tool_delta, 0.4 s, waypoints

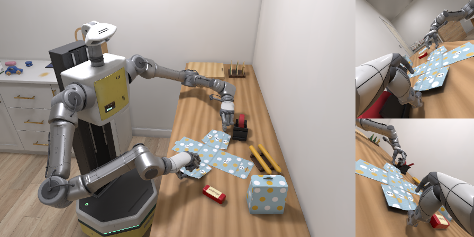R 47 783 795, 44 87 24, 76 -50 42, 38, tips 13 14 127, 16 89 129, 7 47 80, -11 44 71. L 224 775 1068, -5 87 -50, 8 50 86, 38, tips 13 -14 127, 16 -88 129, 7 -47 80, -11 -44 72. Base. Camera 1643, -1 55 83, 100 1 0

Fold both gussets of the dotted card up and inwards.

R503504504500500500499t500500500m500500500r500500500 L503496504500500500499t500499500i500500500m500500500r500500500 B500500500
